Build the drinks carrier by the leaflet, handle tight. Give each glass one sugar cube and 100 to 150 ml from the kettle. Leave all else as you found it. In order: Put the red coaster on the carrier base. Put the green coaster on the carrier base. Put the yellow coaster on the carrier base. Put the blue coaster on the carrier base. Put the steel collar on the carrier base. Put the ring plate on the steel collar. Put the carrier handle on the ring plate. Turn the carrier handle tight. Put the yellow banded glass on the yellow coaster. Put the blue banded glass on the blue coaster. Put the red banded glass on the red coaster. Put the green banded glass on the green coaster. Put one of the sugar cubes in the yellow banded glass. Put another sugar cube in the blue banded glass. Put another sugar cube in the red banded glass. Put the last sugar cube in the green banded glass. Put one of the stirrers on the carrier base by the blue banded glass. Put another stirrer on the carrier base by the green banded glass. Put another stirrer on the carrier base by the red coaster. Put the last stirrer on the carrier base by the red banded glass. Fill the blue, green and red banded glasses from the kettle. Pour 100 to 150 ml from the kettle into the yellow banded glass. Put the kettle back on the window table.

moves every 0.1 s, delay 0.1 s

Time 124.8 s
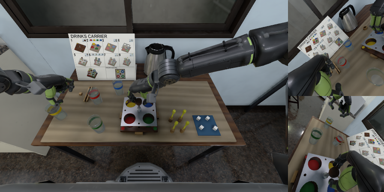C552 R493608325501600500406501534036t515521624i524572625m506572625r490541566l479539560e583527304 L420594319500600500476500403027t516482607i516424608m506457574r490460566l478461559e366551236 E500552

R502500499500476500500e512544505
R502499499500471500500e503545506
R501499499500463500500
R501500499500457500500
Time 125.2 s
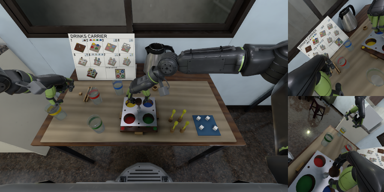C552 R493608325500600500400500496036t515521624i524572625m506572625r490541566l479539560e587544306 L420593319500600500476500403027t516482607i516424608m506457574r490460566l478461559e365551236 E500552

R500500499500453500500
R500499499500449500500
R501499498500447500500e452507512
R501500498501447500500
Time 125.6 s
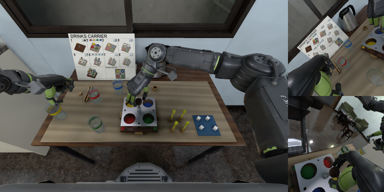C552 R493608325500600499426500432036t515521624i524572625m506572625r490541566l479539560e574555310 L420593318500600500476500403027t516482607i516424608m506457574r490460566l478461559e365551236 E500552

R501500499501447500500e448496506
R501499499501447500500
R501499499501447499500
R501499500502447499500t500505500i500495500m500496500e458492497
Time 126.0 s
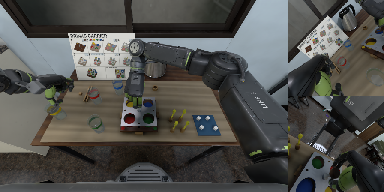C552 R493608324499600499497499400036t515521624i524572625m506572625r490541566l479539560e554554313 L420593318500600500476500403027t516482607i516424608m506457574r490460566l478461559e366551236 E500552

R501499500502447499500i500491500e466487496
R502499500502451499500t500505500i500496500m500496500e474482496
R502499499501469499500t500499500i500496501m500496501
R502499499501489499500i500497500m500496500
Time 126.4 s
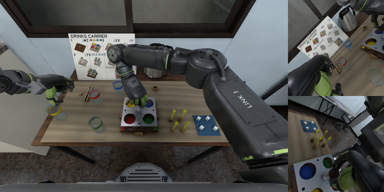C552 R493609324499600499568499427029t516524625i524566625m506568625r490541566l479539560e540550311 L420594318500600500476500403027t516482607i516424608m506457574r490460566l478461559e366551236 E500552

Rt499502499i499500500m500501500
R501499500t500509498i499499499m500499499r500500499l500500499
Rt500514497i499497498m500497498r500500497l501500497
R501499499501504500500t501517496i500494498m500494498
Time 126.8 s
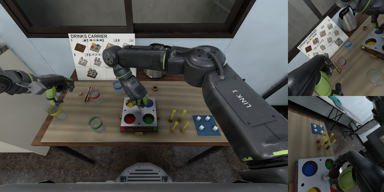C552 R493609325500600499575499434028t515523624i523565625m506567625r490541566l479539560e538549311 L420594318500600500476500403027t516482607i516424608m506457574r490460566l478461559e366551236 E500552

R502499499501522500500t501515497r500500497l501501497
R502499499500542500500r500500497l501500497e515505503 Le500501499
R502499499500551500500l501500498
R502499499500553500500r500500497l500500498
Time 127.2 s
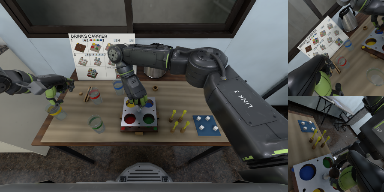C552 R493609325500600500550500413025t514525624i524564625m506566624r490541562l479539556e542551312 L420594318500600500476500403027t516482607i516424608m506457574r490460566l478461559e366551236 E500552

R502499499500553500500t503514497r500500497l500500498e542503502
R502499500500553500500
R502498500500554501500t504513497r499501497l500501498e550499497
R502499500500554501500
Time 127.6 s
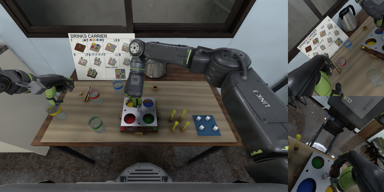C552 R493608325501600500474500404024t514526624i524565625m506566625r491540559l479539553e559552313 L420593318500600500476500403027t516482607i516424608m506457574r490460566l478461559e366551236 E500552

R502499500500553500500e549493489
R502498500500553500500e544485487
R502498500500549501500t504512497i498493498r500501499l500501499
R502499500501544501500e524470488
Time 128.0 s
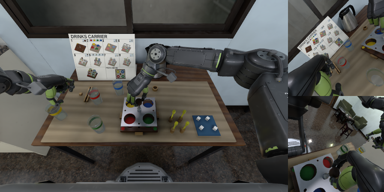C552 R492609325501600500412501452024t515527624i524566625m506567625r490541557l479540552e579549309 L420594319500600500476500403027t516482607i516424608m506457574r490460566l478461559e366551236 E500552

R502498500501537501500e510459490
R502498500501529501500
R502498500500524500500
R502498500500521500500
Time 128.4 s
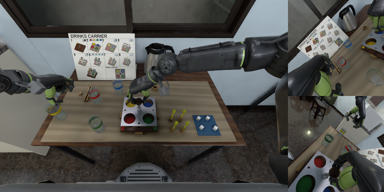C552 R492608325500600500400500506025t517527624i524566625m506567625r490542556l478541551e585534305 L420593319500600500476500403027t516482607i516424608m506457574r490460566l478461559e366551236 E500552

R502498500501521500500
R502498500501521500500e485472495
R502499499500522500500t500512497r500501499l500501500e497496500
R502499499500523500500e507516504
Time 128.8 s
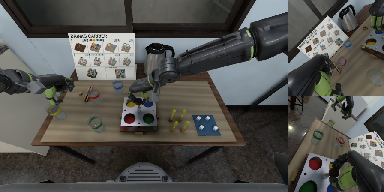C552 R493609325500600500407500537025t517527624i524566625m506567625r490542556l478541551e579521303 L420593319500600500476500403027t516482607i516424608m506457574r490460566l478461559e366551236 E500552

R502498500500524500500e510525506
R502498500500525500500e506527507
R502499500500534500500
R502499500500545500500
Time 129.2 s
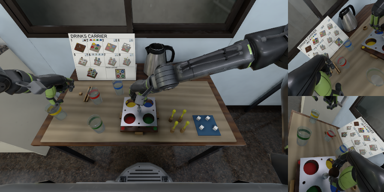C552 R493608325500600500426500567025t517527624i524566625m506567625r490543556l478542551e582530305 L420593319500600500476500403027t516482607i516424608m506457574r490460566l478461559e366551236 E500552

R501498500500551499500
R501498500500553499500e452502512
R502499499501553499500
R502499499501553499500e450503506
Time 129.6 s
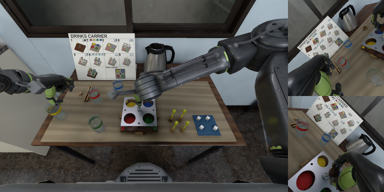C552 R492608325500600499489501599025t517526624i524566625m506566625r490543556l478542551e568534310 L420593319500600500476500403027t516482607i516424608m506457574r490460566l478461559e366551236 E500552

R502498499500553500500t499513497e453502502
R502498499500552500500t499511497i499494498m500496498
R502499499500535499500t500505499i500498499m500498499e478515502
R503499499500513499500t501499500i500501500m500501500
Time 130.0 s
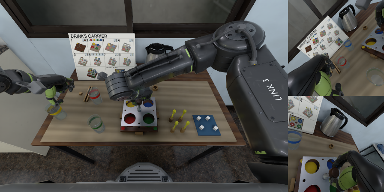C552 R493608325500600500564500577025t516526624i524565625m506566625r490543556l478542551e549537311 L420593319500600499476500403027t516482607i516424608m506457574r490460566l478461559e366551236 E500552

Rt501497500i500503500m500503500
R502499498500500500500t501496500i500505500m500505500
hold
hold
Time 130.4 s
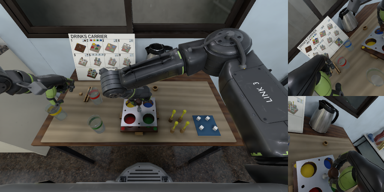C552 R493609325500600500573499569032t517522625i524568625m506569625r490543556l478542551e547540312 L420594318500600500476500403027t516482607i516424608m506457574r490460566l478461559e366551236 E500552

Rt499500500r500499502l500500502
Ri500501501m500501501r500498506l501498505
Rr500499505l501496505
R501499499500498500500t499500500i500501500r500499503l501498505
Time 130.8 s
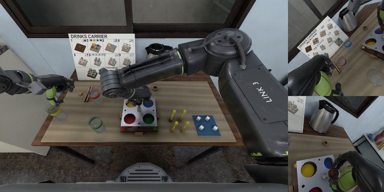C552 R493609325501600500573499569035t516521625i524571625m506571625r490542558l478542553e547540312 L420594319500600500476500403027t516482607i516424608m506457574r490460566l478461559e366551236 E500552

R501499499500482500500i500501500r500498503l500500503
R501499500500461501500r500498503l500500503
R502499500500450501500r500499503e535486497
R502499499501448500500
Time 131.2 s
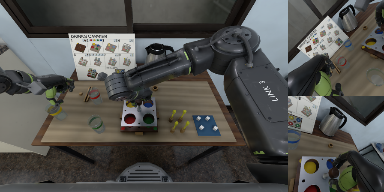C552 R493609325500600500550500587036t515521625i524572625m506572626r490539563l478539558e553538312 L420594319501600500476500403027t516482607i516424608m506457574r490460566l478461559e366551236 E500552

R501498499501447500500r500501501
R500498499500447501500r500501501e548495490
R501499500500447501500r500501501
R502499499500448500500
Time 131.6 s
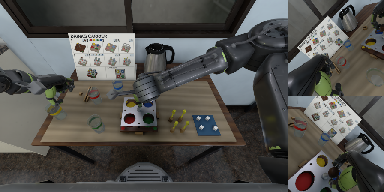C552 R493609325501600500473500596036t515521625i524572625m506572626r490540565l478539559e572533309 L420593319500600500476500403027t516482607i516424608m506457574r490460566l478461559e366551236 E500552

R501498499500456501500e525492489
R500498500500466501500e510485492
R501499500500472501500e502483494
R501499500500474501500
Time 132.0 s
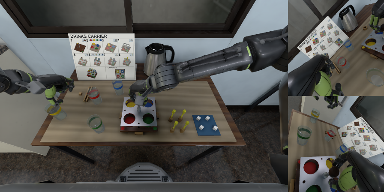C552 R492609324501600500419501559036t515521625i524572625m506572626r490540566l478539559e582530305 L420593319500600500476500403027t516482607i516424608m506457574r490460566l478461559e365551236 E500552

R501498500500475501500e503500499
R501498500500475500500e510523503
R501499500500475500500e513539505
R502500499500475500500e510544505
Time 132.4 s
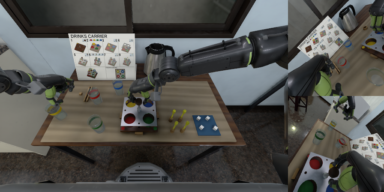C552 R493608325500600500403500524036t515521625i524572625m506572626r490540566l478539559e585531304 L420594319500600500476500403027t516482607i516424608m506457574r490460566l478461559e366551236 E500552

R502500499500470500500e501544506
R501499499500462500500
R500499499500456501500
R500499499500452501500
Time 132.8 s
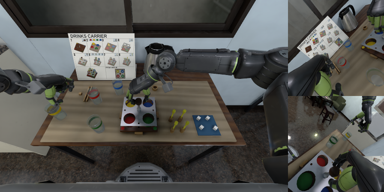C552 R493608325500600500403500478036t515521625i524572625m506572626r490540566l478539559e585549307 L420593318500600500476500403027t516482607i516424608m506457574r490460566l478461559e365551236 E500552

R501500498500449500500e457512513
R501500498501447500500
R501499499501447500500e448500509
R501500499501447500500
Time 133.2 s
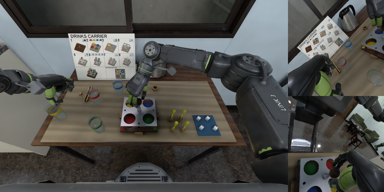C552 R493609325499600499445499417036t515521625i524572625m506572626r490540566l478539559e568556311 L420593318500600500476500403027t516482607i516424608m506457574r490460566l478461559e365551236 E500552

R501499499501447499500e449494502
R501500499501447499500
R501499500502447499500t500506500i500495500m500494500e461491496
R501499500502447499500e466486496
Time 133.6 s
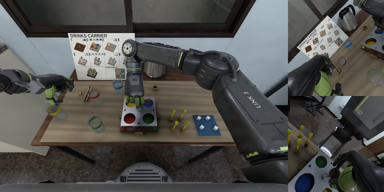C552 R493608324499600498521499402036t515521625i524572625m506572626r490540566l478539559e548554313 L420593318500600499476500403027t516482607i516424608m506457574r490460566l478461559e366551236 E500552

R502499500502454499500i500495500m500494500e477483496
R502499500501474499500t500499500i500495500m500496500
R502499500501491499500t499505499i499498500m500498499
Rt500511497i499497499m500496498r500500498l501501498
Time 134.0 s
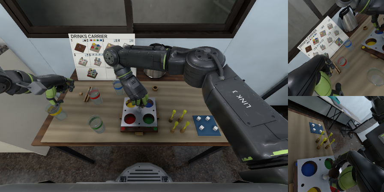C552 R493609325500600498574499433028t516523625i524566626m506565626r490540566l478539559e539550311 L420594318500600500476500403027t516482607i516424608m506457574r490460566l478461559e366551236 E500552

Rt500512497r500500497
Rl501500497
R502499499501501500500t500512497i500497499r500500497l500500498
R502499499501516500500t501513497i500496499m500495498r500500497l500500498
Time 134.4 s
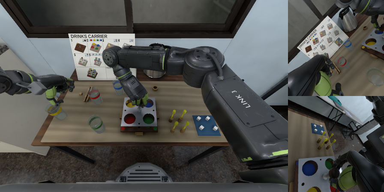C552 R493609325500600499575499434026t516525624i523565625m506565625r490540563l479540557e538550311 L420594318500600500476500403027t516482607i516424608m506457574r490460566l478461559e366551236 E500552

R502499499501537500500t501514497i499495499m500494498r500500497l500500498e513504502 Le500501499
R502499499500549500500t502515497r500500497l501501498
R502498500500553500500l501501498e532505504
R502499500500554500500r500501497l500501498
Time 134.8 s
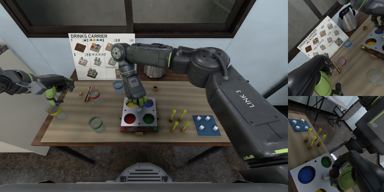C552 R493609325500600500538500408025t515525624i523565625m507565625r490540560l479540554e544551312 L420594318500600500476500403027t516482607i516424608m506457574r490460566l478461559e366551236 E500552

R502499499500554500500m499493497l500500498e547502500
R502499500500554500500
R502499500500554500500t504513496r499501499l500501499e551497494
R502499500500554501500
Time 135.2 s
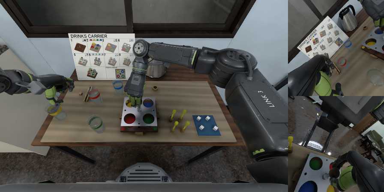C552 R493609325501600500460500408025t514526624i523566625m506566625r490541557l479541552e563552312 L420593318500600500476500403027t516482607i516424608m506457574r490460566l478461559e366551236 E500552

R503498500501553501500e546488488
R503498500500550500500t503512497i499494498m500492497r500502499
R502498500500545501500e524473489
R501498500501540501500e513462490
